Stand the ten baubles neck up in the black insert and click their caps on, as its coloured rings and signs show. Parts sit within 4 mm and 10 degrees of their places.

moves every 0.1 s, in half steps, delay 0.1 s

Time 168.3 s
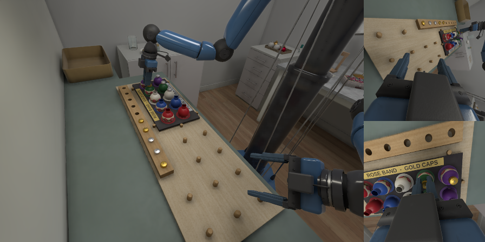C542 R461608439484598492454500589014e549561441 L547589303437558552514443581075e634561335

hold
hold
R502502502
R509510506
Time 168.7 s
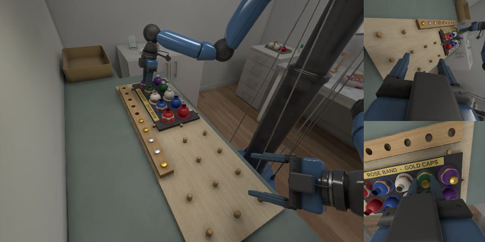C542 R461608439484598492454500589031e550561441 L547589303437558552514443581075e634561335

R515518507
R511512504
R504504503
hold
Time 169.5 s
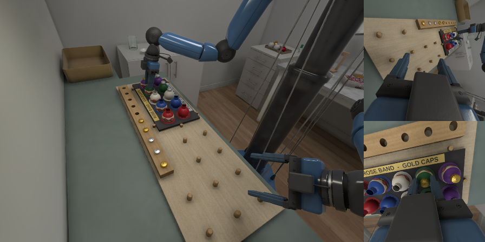C542 R463611440484598492454500589031e552562441 L547589303437558552514443581075e634561335

hold
hold
hold
R500498500
R500496500
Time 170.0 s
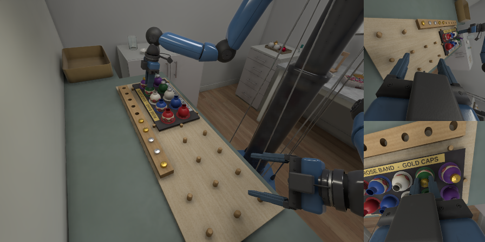C542 R463611440484598492454500589023e552562441 L547589303437558552514443581075e634561335

R500492500
R500486500
R502484500
hold
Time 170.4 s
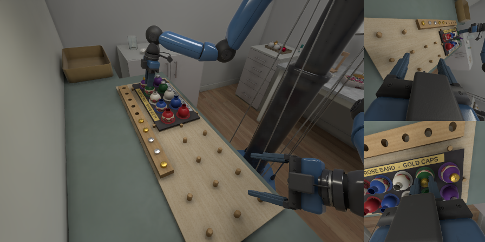C542 R463609440484598492454500589023e552562441 L547589303437558552514443581075e634561335

hold
hold
R500508500
R500516500
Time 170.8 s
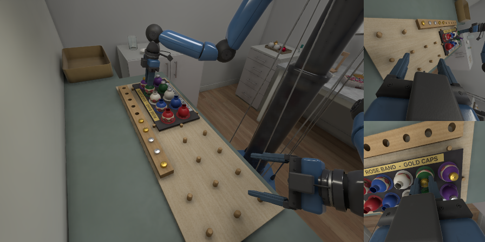C542 R464608440484598492454500589023e552562441 L547589303437558552514443581075e634561335

R500514500
R500508500500500500519
hold
hold
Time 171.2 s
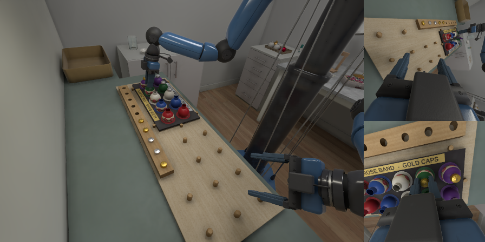C542 R463611440484598492454500589023e552562441 L547589303437558552514443581075e634561335

hold
hold
hold
R502496500
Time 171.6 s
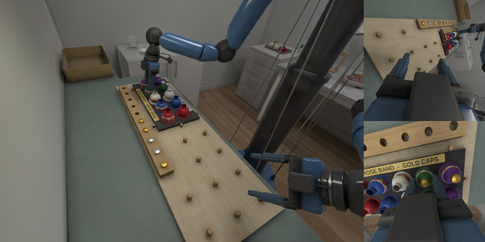C542 R463611440484598492454500589042e552562441 L547589303437558552514443581075e634561335

R502486500
R500474498
R498466486
R500464467
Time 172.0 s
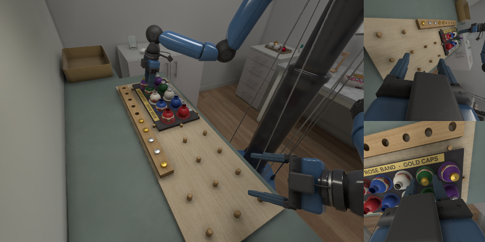C542 R464608440484598492454500589042e552562441 L547589303437558552514443581075e634561335

R498474441
R498488418
R498496406
R499500402
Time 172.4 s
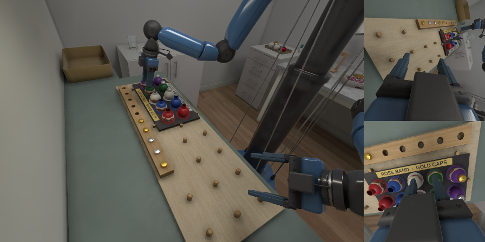C542 R463602427484598492454499589042e550561438 L547589303437558552514443581075e634561335

R499502402
R498502404
R500502405
R500504405
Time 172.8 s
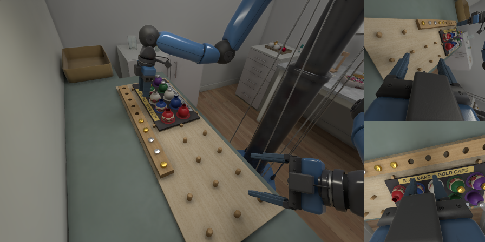C542 R463603406484598493454499589042e548560431 L547589303437558552514443581075e634561335

R498512408
R500524419
R500536441
R500540465
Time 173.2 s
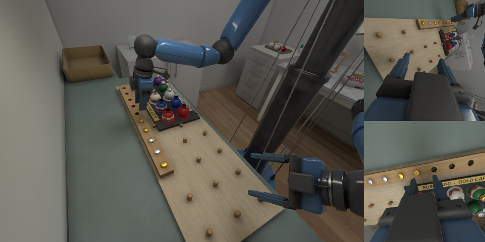C542 R463606385484599493454499589042e544557423 L547589303437558552514443581075e634561335

R501534484
R501524496
R500512500
hold
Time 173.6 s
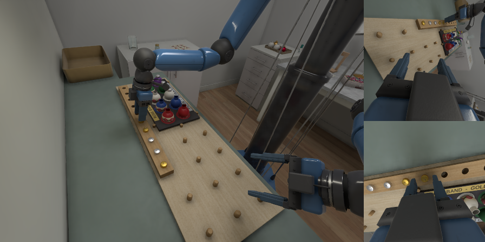C542 R462613380484598492454499589042e543556421 L547589303437558552514443581075e634561335

hold
R500514500
R498528500
R498528500
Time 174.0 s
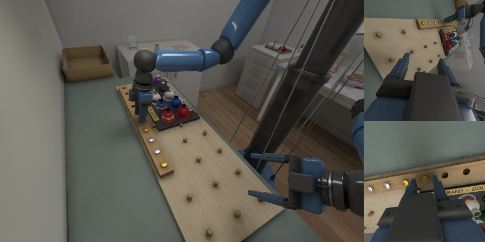C542 R462615380484598492454500589042e543556421 L547589303437558552514443581075e634561335

R500522500
hold
hold
hold
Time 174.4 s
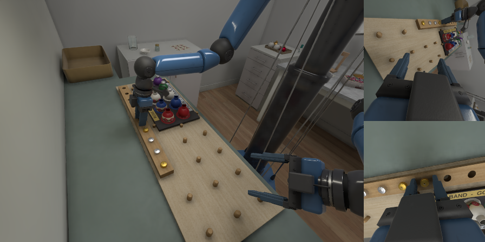C542 R462620380484598492454500589042e543556421 L547589303437558552514443581075e634561335

R500504500500500498460
R500504500500500498460
R500504500500500500460
hold
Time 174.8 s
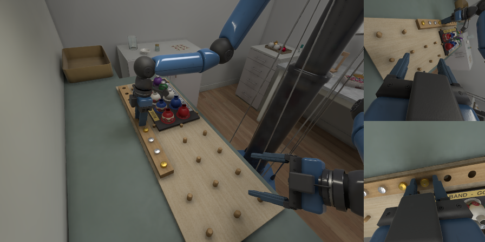C542 R462620380485599492454500589042e542556420 L547589303437558552514443581075e634561335

hold
R500504502500500500470
hold
hold
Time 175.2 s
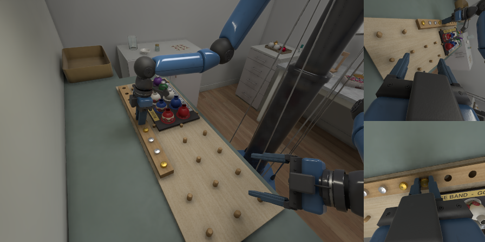C542 R462620380485598492454500589023e543556420 L547589303437558552514443581075e634561335

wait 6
R500490502
R499474504
R499454504
R503440507
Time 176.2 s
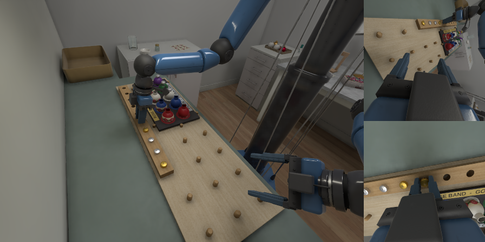C542 R462617380485598492454500589023e543556421 L547589303437558552514443581075e634561335

R508432524
R513432545
R518450570
R521470591
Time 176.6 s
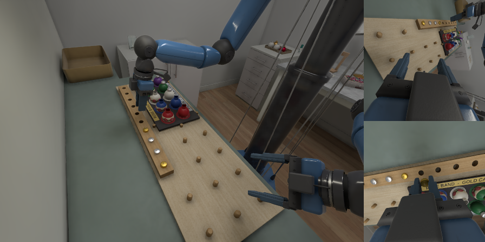C542 R464603386484598492454500589023e545557423 L547589303437558552514443581075e634561335

R523488601
R523498599
R523502587
R519504576
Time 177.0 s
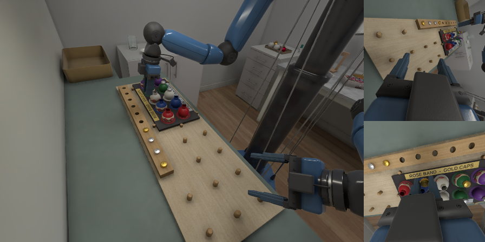C542 R469599407485598492454500589023e552562432 L547589303437558552514443581075e634561335

R516506562
R512508547
R507510532
R503508517
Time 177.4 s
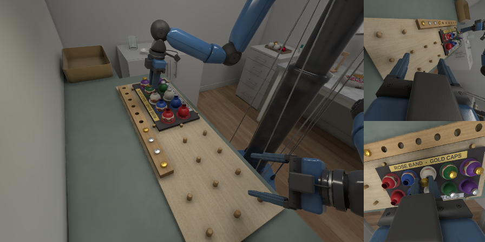C542 R472600421485598492454500589023e558564436 L547589303437558552514443581075e634561335

R501506506
hold
hold
hold
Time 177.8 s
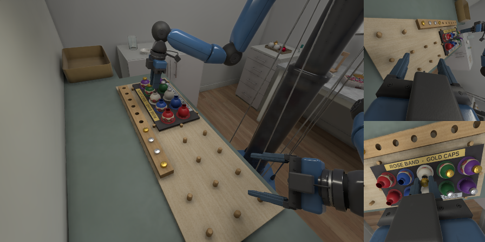C542 R473602423485599492454500589023e558564437 L547589303437558552514443581075e634561335

hold
R500504500
R500510500
R500512500
R500512500
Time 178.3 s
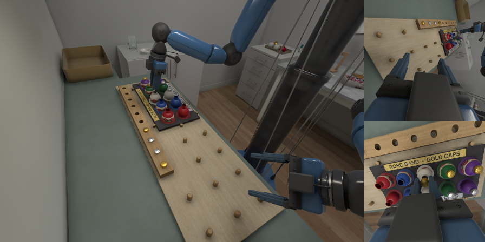C542 R473603423485599492454500589023e559564437 L547589303437558552514443581075e634561335

R500514500
R500516500
R500516500
R500516500
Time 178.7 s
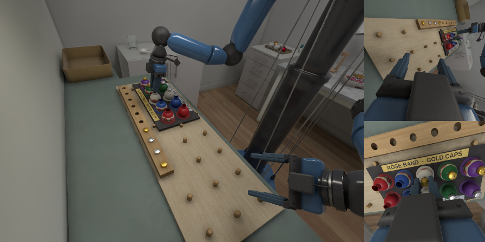C542 R472606423485599492454500589023e559564437 L547589303437558552514443581075e634561335

R500514500
R500512500
hold
R502502500
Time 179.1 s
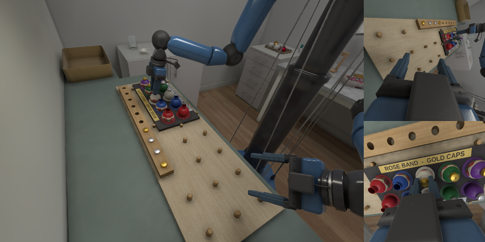C542 R472610423485599492454500589023e560564437 L547589303437558552514443581075e634561335

hold
hold
R500502500
R500504500500500500510
R500502500500500500508
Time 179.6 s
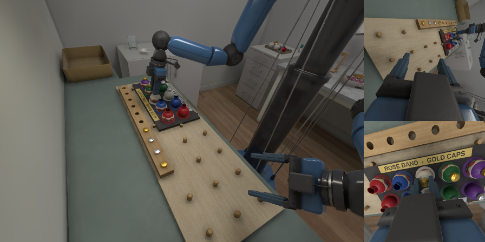C542 R473610423485599492454500589023e560564437 L547589303437558552514443581075e634561335

hold
hold
hold
hold
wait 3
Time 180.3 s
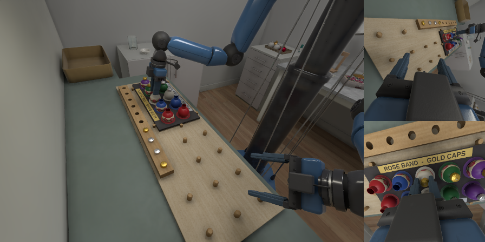C542 R473610423485599492454500589030e560564437 L547589303437558552514443581075e634561335

hold
R498498500
R490488496
R485480493
R489486494
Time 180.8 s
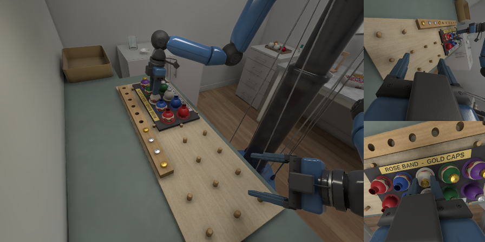C542 R471608422485598492454500589031e559564437 L547589303437558552514443581075e634561335

hold
hold
R500500500500500500483
hold
hold
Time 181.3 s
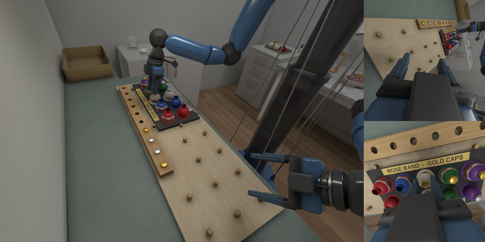C542 R470608422485599492454500589031e557563437 L547589303437558552514443581075e634561335

hold
hold
hold
hold
R502504500
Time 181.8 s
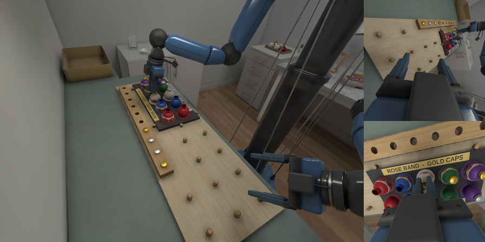C542 R470608422485599492454500589014e557563437 L547589303437558552514443581075e634561335

R502512500
R500518500
R502524500
R502526502
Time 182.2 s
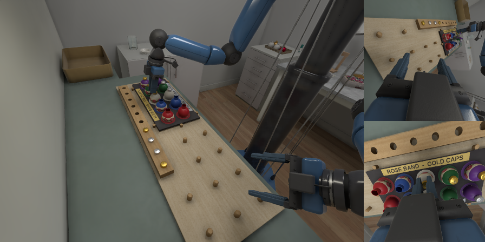C542 R470608422484598492454500589014e557563437 L547588303437558552514443581075e634561335

R502528502
hold
R502526500
R502518500
